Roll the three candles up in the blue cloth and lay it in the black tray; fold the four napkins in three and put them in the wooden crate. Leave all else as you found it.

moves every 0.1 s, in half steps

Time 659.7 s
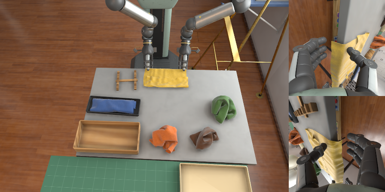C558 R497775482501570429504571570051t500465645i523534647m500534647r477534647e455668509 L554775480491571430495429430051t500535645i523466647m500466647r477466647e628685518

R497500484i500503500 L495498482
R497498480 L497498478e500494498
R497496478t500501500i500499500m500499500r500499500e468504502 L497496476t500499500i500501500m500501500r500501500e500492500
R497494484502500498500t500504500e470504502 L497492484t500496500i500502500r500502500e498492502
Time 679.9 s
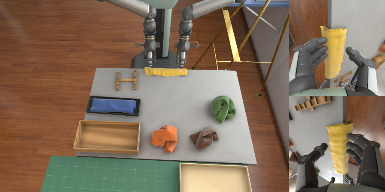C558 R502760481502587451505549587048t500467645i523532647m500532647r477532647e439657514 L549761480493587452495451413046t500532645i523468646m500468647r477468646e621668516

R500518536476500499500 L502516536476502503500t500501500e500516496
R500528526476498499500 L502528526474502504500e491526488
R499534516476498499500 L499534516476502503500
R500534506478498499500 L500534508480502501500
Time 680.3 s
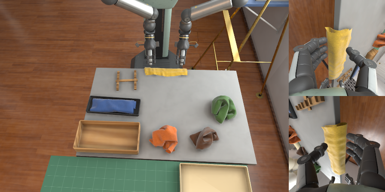C558 R502767485503577436505564577048t500467645i523532647m500532647r477532647e449660512 L550767484489577437495437423047t500533645i523468646m500468647r477468646e621673514

R500532500484500501500 L498530502484502501500t500501500
R498526496488500501500 L498526496488502501500
R498520494492500500500 L500520494490500501500
R498516496494500500500 L500516496
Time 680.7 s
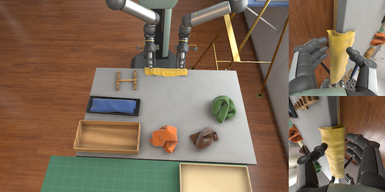C558 R502772484502572430505569572048t500467645i523532647m500532647r477532647e456667509 L550772483489572431495431428048t500534645i523468646m500468647r477468646e621681514

R498510498496500500500 L498508498496500500500
hold
L498498502
hold
hold
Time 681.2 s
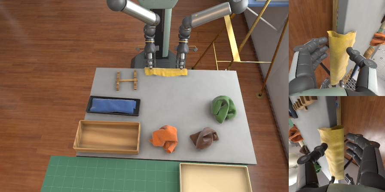C558 R502773484502571429505571571048t500467645i523532647m500532647r477532647e457668509 L550773482489571430495429429048t500534645i523468646m500468647r477468646e622683514

hold
hold
L494498502
R498498500
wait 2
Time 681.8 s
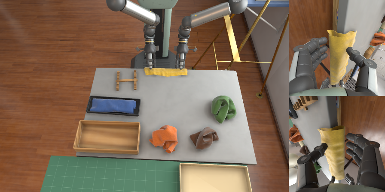C558 R502773483502571429505571571048t500467645i523532647m500532647r477532647e456668509 L549773482489571430496429429048t500534645i523468646m500468647r477468646e622683514

hold
R500500502t500498500i500502500m500502500r500502500 L498498500t500502500i500498500m500498500r500498500
R500502502m500501500r500501500 L498500500
R498504502t500495500i500504500m500504500r500504500 L498502500t500504500i500496500m500496500r500496500
R498504502t500498500i500501500m500501500r500501500 L500504500t500502500i500498500m500498500r500498500
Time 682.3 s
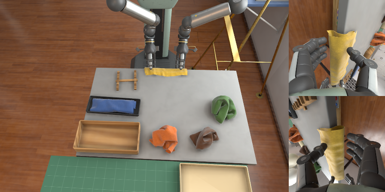C558 R502774483502571429505571571051t500465645i523534647m500533647r477533647e456669509 L549774482489571430496429429051t500535645i523466646m500466647r477466646e622683514

R500506500t500496500i500504500m500504500r500504500 L500504500t500504500i500495500m500495500r500496500
R500506500t500499500i500502500m500502500r500502500 L500504498t500502500i500498500m500498500r500499500
R498504496t500496500i500505500m500505500r500505500 L498504494t500505500i500495500m500495500r500496500
R497504490t500494500i500506500m500506500r500506500 L497502490t500506500i500495500m500495500r500495500
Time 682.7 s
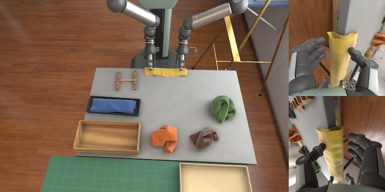C558 R502775482502571429505571571057t500462645i523537647m500537647r477537647e456670508 L550775481489571430496429429058t500538645i523463646m500463647r477463646e623684515

R497502484i500505500 L497500484t500505500
R497500480 L497498478
R497498478 L497496476
R499496478t500502500i500498500m500498500r500498500 L497496480t500498500i500502500m500502500r500502500
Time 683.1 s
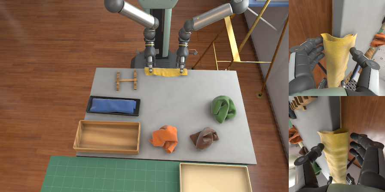C558 R501775478502571429505571571066t500457645i523541647m500541647r477541646e453670509 L549775476489571430496429429066t500543645i523459646m500459647r477459646e624684515

R499494488t500503500i500499500m500499500r500499500 L497494488t500496500
R498490498t500507499i500496500m500496500r500496500 L498490498t500489499i500505500m500505500r500505500
R498488504t500502500i500497500m500497500r500497500 L498488504500498498500t500483497i500509499m500509499r500509499
R498488506t500504500i500495500m500495500r500495500e502490502 L498488506t500499500i500502500m500502500r500502500
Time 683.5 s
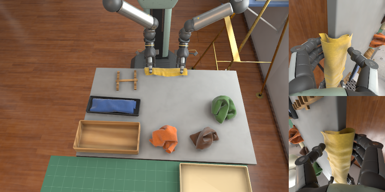C558 R501774476502571429505571571059t500462645i523539647m500538647r477539647e451669509 L549774475489571430496429429053t500534644i523464646m500464646r477464646e624683515

R498490508t500505500i500495500m500495500r500495500e504490502 L496490508t500501501i500503500m500503500r500503500
R500490508502500502500i500495500m500495500r500495500 L498490508502500500500t500499501
R500490508t500505500i500495500m500495500r500495500 L498488506t500490499i500505500m500505500r500505500
R500488506t500505500i500495500m500495500r500495500 L498488506t500500501i500501500m500501500r500501500
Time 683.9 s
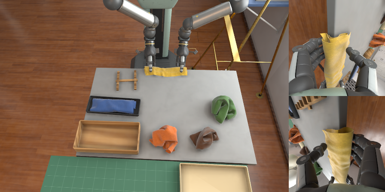C558 R501772477502571430504570571050t500466645i523533647m500533647r477533647e452667509 L549772476490571431496430429047t500531644i523467646m500467646r477467646e623681514

R500488506500502500500t500505500i500495500m500495500r500495500 L498488508500498498500t500499500i500503500m500503500r500503500
R498488506t500505500i500495500m500495500r500495500 L498488508502498498500t500498500i500506500m500506500r500505500
R498490508502500500500t500505500i500494500m500495500r500495500 L498488506t500495500i500509500m500509500e488484493
R501490510504502502500t500505500i500494500m500495500r500495500 L498488508504500498500i500505500m500505500r500505500e485482491
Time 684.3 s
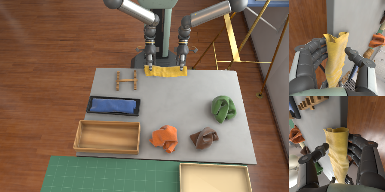C558 R501770478501572430504570572039t500471645i523527647m500527647r477528647e452665510 L549770477491572431496431428038t500528645i523472646m500472646r477472646e620679513

R501490510504502502500t500505500i500494500m500495500r500495500 L496488508504498498500t500496500i500504500m500505500r500504500
R500490508t500505500i500494500m500495500r500495500 L498490506504498498500t500496500i500504500m500505500r500504500
R498492506502500500500t500505500i500495500m500495500r500495500 L498492506t500496500i500504500r500504500
R498494504t500502500i500499500m500499500r500498500 Lt500496500i500504500m500505500r500504500
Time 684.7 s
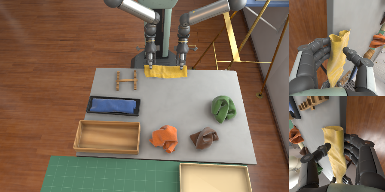C558 R502768480500573432504568573029t500476645i523521647m500522647r477523647e453663510 L549768478492574433495433426029t500524645i523477646m500478646r477476646e618676512

R498496502502502500500t500505499i500497499m500497499r500497499 L498496504t500496500i500504500r500504500
Rt500501500i500499500m500499500r500499500 Lt500500501i500500501m500499500r500501500
R500498502500500500500t500502500i500498500r500499500 Lt500496499i500502500m500502500r500502500
Rt500508498i500495499m500496499r500496499 Lt500490497i500505499m500506499r500505499
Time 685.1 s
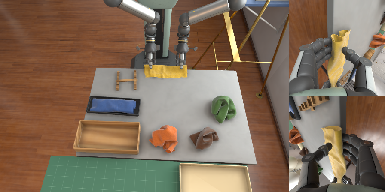C558 R502768480499574433505567574024t500479645i523519647m500520646r477520646e453663510 L549768478492574433495433426023t500521645i523480647m500480646r477479646e618676512

Rt500499500i500499500m500500501r500501500 Lt500484494i500508497m500509497r500508498
Rt500505498i500497499m500497499r500497499 Li500507498
Rt500498501i500502501m500500501r500500501 Lt500494498m500504499r500504499
Rt500498501 Lt500501502i500501501m500501501r500501501
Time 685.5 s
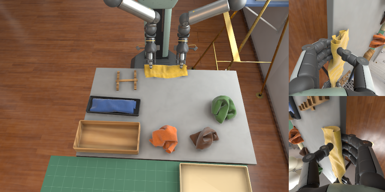C558 R502768480500574433505567574018t500482644i523516646m500518646r477518646e453663510 L549768478492574433495433426002t500508640i523487644m500488644r477486645e618676512

Lt500505503i500499501m500499501r500499501
Ri500501500
Lt500503502m500500501
Lt500503502i500499501m500500501r500499501
Lm500499501
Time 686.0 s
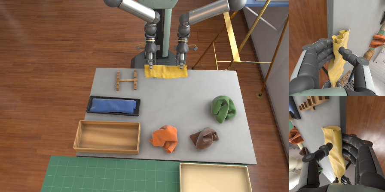C558 R502768480500574433505567574021t500480645i523518647m500519647r477519647e453663510 L549768478492574433495433426009t500514644i523486646m500487646r477485646e618676512

Lt500502501
Ri500499500m500498500r500499500 Lm500500501
Rt500504501i500495500m500495500r500495500 Lt500496498i500503499m500503499r500503499
Rt500505501m500494500r500494500 Lt500491496i500506498m500506498r500506498
R498498504t500505500i500494500m500494500r500494500 L498498504t500486494i500508497m500508497r500508497
Rt500506500i500494500m500494500r500494500 Li500506498
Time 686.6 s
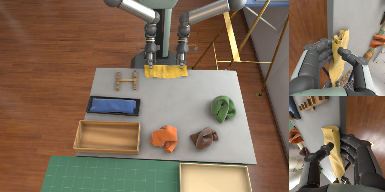C558 R502768480500574433505567574013t500483646i523514647m500514647r477514647e453663510 L549768478492574433495433426001t500509642i523489645m500490645r477488645e618676512

Rt500506500i500494500m500493500r500494500 Li500504499m500506498r500504499
Rt500506500i500494500m500493500r500494500
Rt500506499i500494499m500493499r500494499 Lt500492497i500503500m500508498r500503500
Rt500506499i500494499m500493499r500494499
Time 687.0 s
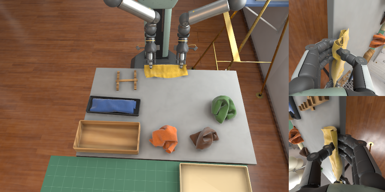C558 R502768480500574433505567574001t500489646i523507647m500507648r477507647e453663510 L549768479492574433495433426000t500506641i523493644m500488646r477492644e617676512

Rt500507500i500494500m500493499r500494500 Lm500509497
Rt500502499m500496498r500495500 Lt500492496i500503499m500510496r500503499
Rt500507497i500498499m500492497r500498499 Lm500511496
Rt500514493i500495497m500488495r500495497
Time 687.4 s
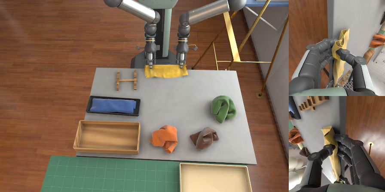C558 R502768480500574433505567574000t500490646i523501647m500507649r477502647e453663510 L549768479492574433495433426000t500506642i523495644m500488647r477494644e617676512

Rt500520490i500493496m500485494r500493496 Lt500491496
Rr500493497
hold
Rm500483493 L500498504r500503499
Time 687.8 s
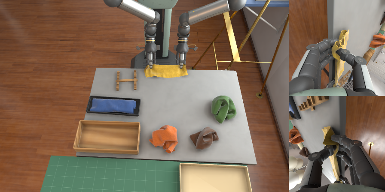C558 R502768480500574433505567574000t500493645i523496643m500509649r477499645e453663510 L549768479492574433495433426000t500506642i523495644m500488647r477494644e617676512

R498500504
L500498504
R498498506 L498498504
L498498506
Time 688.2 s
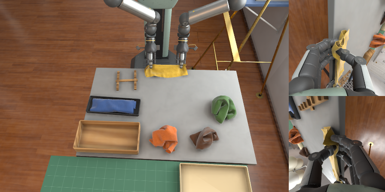C558 R502768480500574433505567574000t500493645i523495643m500509650r477499645e453663510 L549768479492574433495433426000t500506642i523495644m500488647r477493645e617676512

R498498504
R498498504 L500498504
hold
hold
hold
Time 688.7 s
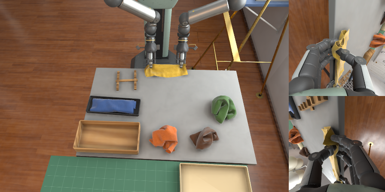C558 R502768481500574433505567574000t500493645i523495643m500509650r477499645e453663510 L549768479492574433495433426000t500506642i523495644m500488647r477494645e617676512

hold
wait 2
R498492502502500500500 L500492502502500500500
R498486502 L500486500504500500500
R496476500504500500500 L500478498506500500500
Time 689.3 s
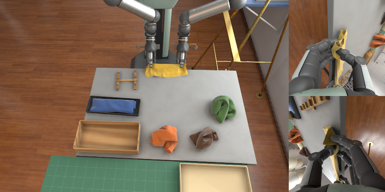C558 R502767481500575433505567575000t500493645i523495643m500509650r477499645e452662511 L549767479492575434495434425000t500506642i523495644m500488647r477494645e618675512

R496470500506498500500 L500472496506500502500
R494464496508498498500 L500466492506500502500
R494464494508500498500 L502466492508500502500
R493462488508500498500e465474516 L499466486508500502500
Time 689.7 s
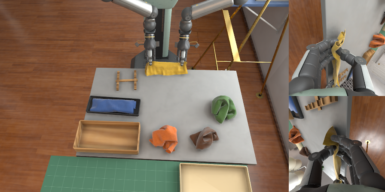C558 R501760480501578437505562578000t500493645i523495643m500509650r477499645e445657513 L549760478491578438496438422000t500506642i523495644m500488647r477493645e622671515

R495464484508500498500 L501468484508500500500
R495466480508500498500 L501466480508500500500
R495468480506500500500 L501466478508500500500
R495466478506500500500 L499466478506500502500
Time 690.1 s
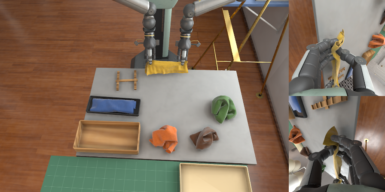C558 R501752475502582442505558582000t500493645i523495643m500509650r477499645e439652516 L549753473491582444495443418000t500506642i523495644m500488647r477493645e624667518

R495466478506500498500 L501468480506500502500
R495468480506500498500 L501470480506500500500
R495472482506498500500 L499472482506500500500
R495478486504500500500 L499478488e498486504
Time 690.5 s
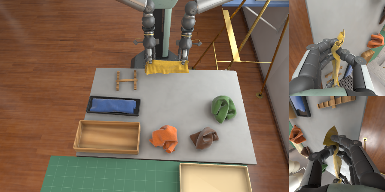C558 R501746471503584446505554584000t500493645i523495643m500509650r477499645e435650518 L549747468490584447495447416000t500505642i523495644m500488647r477493645e624664519

R495484490 L501484490502500500500
R496490496502500500500
L500496500
hold
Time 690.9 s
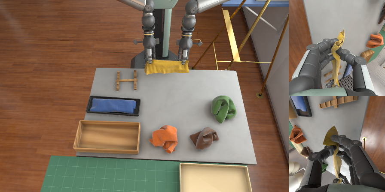C558 R501745470503585447505553585000t500493645i523495643m500509650r477499645e434649519 L549746467490585448495447415000t500505642i523495644m500488647r477493645e624662520

hold
hold
R490492499 L494492500500500500500
R482486495500500498500 L486486497502500500500
R470476494502500498500 L473476492504500500500
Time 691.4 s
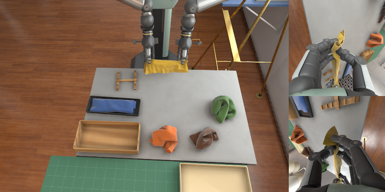C558 R499743469504585447505553585000t500493645i523495643m500509650r477499645e432649520 L547744467490585449495448415000t500505642i523495644m500488647r477493645e623661519

R461470490504500498500 L465470490
R457464487504500498500e455486525 L459464488504500500500
R453462487506500498500 L455462487504502502500
R451460485506500498500 L453462485506502502500
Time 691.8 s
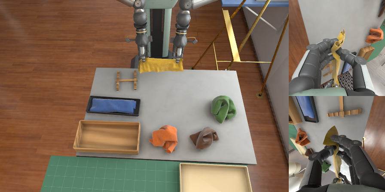C558 R490736466505587451505549587000t500493645i523495643m500509650r477499645e423646525 L538737464489587452495451413000t500505642i523495644m500488647r477493645e615657516

R451464483506500498500 L451464485
R449468479 L451468481504500500500
R447474479504502500500 L449474479506500500500
R447478477506502500500 L447478477506500500500e441486483
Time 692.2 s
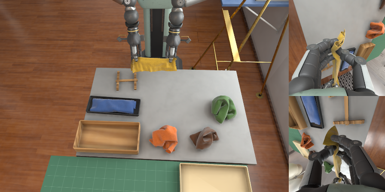C558 R479730462506589454506546589000t500493645i523495643m500509650r477499645e414646530 L527731459489589456494455411000t500505642i523495644m500488647r477493645e605653513

R446482475506500500500 L448482475506500500500e439486486
R451484477506500500500 L451484477e441480491
R457486481504500500500 L457486481504500500500e446476497
R467488486504500500500 L469488484e456484499
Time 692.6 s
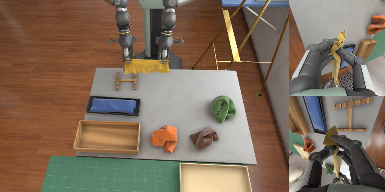C558 R468727457506590458506542591000t500493645i523495643m500509650r477499645e409647534 L517728454489591459494459409000t500505642i523495644m500488647r477493645e593649511

R477490491 L477490489502500502500
R490494497
R498496500 L500498500
L502500502
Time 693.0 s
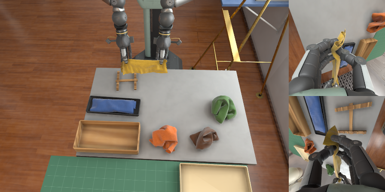C558 R466726456506591459506541591000t500493645i523495643m500509650r477499645e408647535 L514727453489591460494459409000t500505642i523495644m500488647r477493645e589648511

hold
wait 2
B504498500
B510495500
B518491500
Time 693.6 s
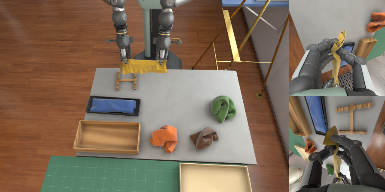C558 R466725454506591458506542591000t500493645i523495643m500509650r477499645e407647533 L514727452488591460494459409000t500505642i523495644m500488647r477493645e588648509

B526487500
B533484500
B538481500
B543478499
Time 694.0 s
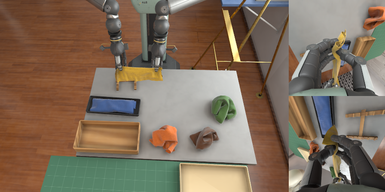C558 R458726441506591459506541591000t500493645i523495643m500509650r477499645e400647520 L506728438488591460494459409000t500505642i523495644m500488647r477493645e580648496

B548476500
B551475500
B553474500
B555472499
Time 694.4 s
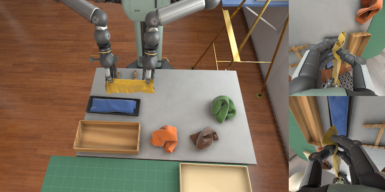C558 R446726420506591458506541591000t500493645i523495643m500509650r477499645e387647499 L494727417488591460494459409000t500505642i523495644m500488647r477493645e568648475

B555472499
B553473500
B553474500
B550476500
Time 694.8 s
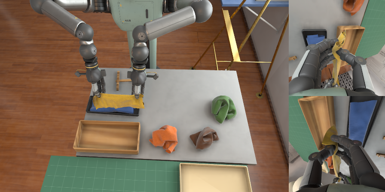C558 R432726397506591458506541591000t500493645i523495643m500509650r477499645e374647476 L480727394488591460494459409000t500505642i523495644m500488647r477493645e555648452

B546478500
B540480500
B535482499
B528486499
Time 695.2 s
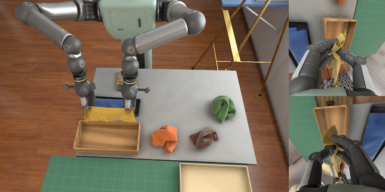C558 R423726381506591459506541591000t500493645i523495643m500509650r477499645e364647459 L471728378488591460494459409000t500505642i523495644m500488647r477493645e545648434

B522489500
B514493500
B507496500
hold
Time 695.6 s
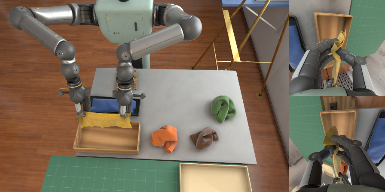C558 R418726373506591459506541591000t500493645i523495643m500509650r477499645e360647452 L466728370488591460494459409000t500505642i523495644m500488647r477493645e541648428

hold
hold
hold
hold
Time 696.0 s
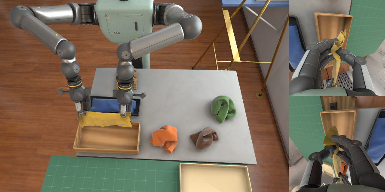C558 R418726373506591458506541591000t500493645i523495643m500509650r477499645e360647452 L466727370488591460494459409000t500505642i523495644m500488647r477493645e541648428

hold
hold
R502504494 L502504496498500500500
R501512484498500502500 L501512486
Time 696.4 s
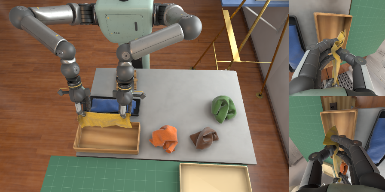C558 R418726372506591458506541591000t500493645i523495643m500509650r477499645e360647452 L466728370488591460494459409000t500505642i523495644m500488647r477493645e541648428

R500522472496500502500 L498522476496498498500m500512496
R500526466494502502500 L498526468494498496500
R499532460494502502500 L498530462494498496500i500503499
R501534458494500504500 L498532462494498498500
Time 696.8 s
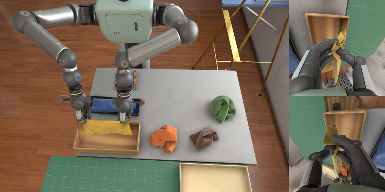C558 R418733365504589456506544590000t500493645i523495643m500509650r477498645e363651447 L465734363491590457494456410000t500505642i523495644m500488647r477493645e537652425

R500536464494500504500 L500536468494500498500
R502536472 L500538476496500498500t500491496
R501536484 L501538486
R499538492502502500500 L499538492500500500500
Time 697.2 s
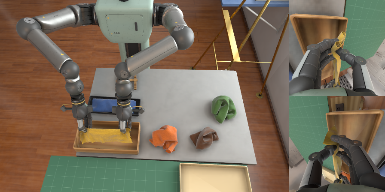C558 R418741358502589454505546589000t500493645i523495643m500509650r477498645e367655442 L465742357492589455494454411000t500505642i523496644m500488648r477494645e534657423

R500540498 L500538496r500504499
R502540498502500500500e509518487 L502540498502500500500
R502538498 L502538498504500500500
R500534502504500500500 L502536500504500500500
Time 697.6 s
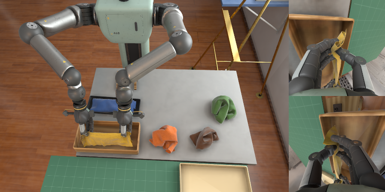C558 R418750357502589455506545589000t500493645i523495643m500509650r477498645e368659440 L465751355492590456494456410000t500505642i523496644m500488648r477494645e532662421

R500530506510500499500 L502532506508500499500
R501526510512500499500 L503526512512500499500
R501522514514500499500 L503524514514500499500
R501520514516500499500 L501522514516500499500
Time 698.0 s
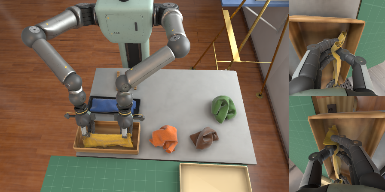C558 R418757358503593463506537593000t500493645i523495643m500509650r477498645e370662438 L465758357493593464494463407000t500505642i523496644m500488648r477494645e531666420

R501518514516500499500 L503520514516500499500m500513495e480508497
R501516512514500499500 L503516512514500499500e482508497
R503510510512500499500 L503510510512500499500
R503506508510500499500 L503506508510498499500
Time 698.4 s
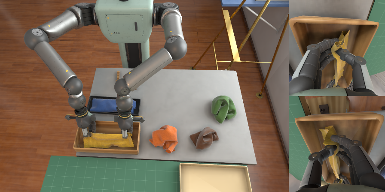C558 R418760361503596473506526596000t500493645i523495643m500509650r477498645e373664436 L465762360493596474493474404000t500505642i523496644m500488648r477494645e528668419

L502502504
hold
hold
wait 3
L504498502
